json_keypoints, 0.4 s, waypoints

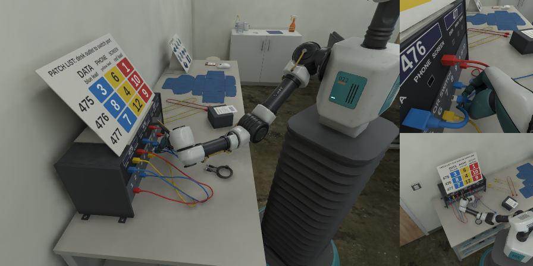R 559 -439 89, 43 -45 -78, -76 -65 -5, 3, tips 14 33 125, 16 57 126, 6 45 63, -10 43 56, -22 42 51. Base. Camera 865 234 683, -50 -64 -58, -79 61 0
{"arm": {"points": [507.0, -385.0, 183.0, 567.7, -431.9, 90.0, 550.3, -446.7, 88.9], "thumb": [13.7, 33.0, 124.8], "index": [15.8, 56.6, 126.3], "middle": [6.5, 45.3, 62.6], "ring": [-10.4, 43.3, 55.8], "little": [-22.0, 42.0, 50.7]}, "base": [0.0, 0.0, 0.000]}

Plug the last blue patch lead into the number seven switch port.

{"arm": {"points": [512.1, -392.2, 182.3, 572.4, -439.2, 89.2, 556.7, -452.6, 88.0], "thumb": [16.1, 46.8, 120.6], "index": [18.3, 42.2, 121.3], "middle": [6.4, 45.4, 62.6], "ring": [-10.8, 42.9, 55.3], "little": [-21.4, 41.5, 51.2]}}
